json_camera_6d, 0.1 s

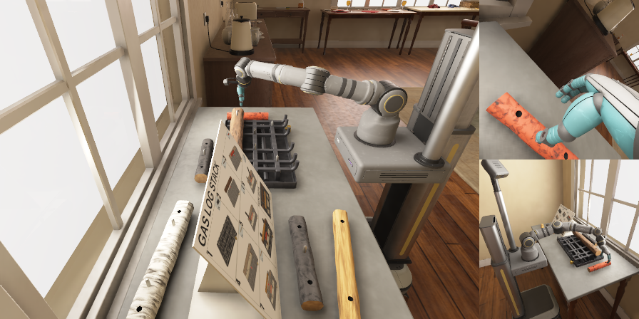R 8 -279 1314, 1 83 56, 0 -56 83, 60, tips 12 3 105, 18 76 106, 3 76 105. Base. Camera 1373, -1 -83 -56
{"arm": {"position": [0.008, -0.279, 1.314], "rotation": [-1.000, 0.009, 0.010, 0.003, -0.557, 0.830], "gripper": 0.060, "thumb": [0.012, 0.003, 0.105], "index": [0.018, 0.076, 0.106], "middle": [0.003, 0.076, 0.105]}, "base": [0.000, 0.000, 0.000]}

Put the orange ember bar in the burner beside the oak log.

{"arm": {"position": [0.008, -0.277, 1.315], "rotation": [-1.000, 0.008, 0.007, 0.002, -0.558, 0.830], "gripper": 0.060, "thumb": [0.012, 0.003, 0.105], "index": [0.019, 0.076, 0.106], "middle": [0.004, 0.076, 0.105]}, "base": [0.000, 0.000, 0.000]}
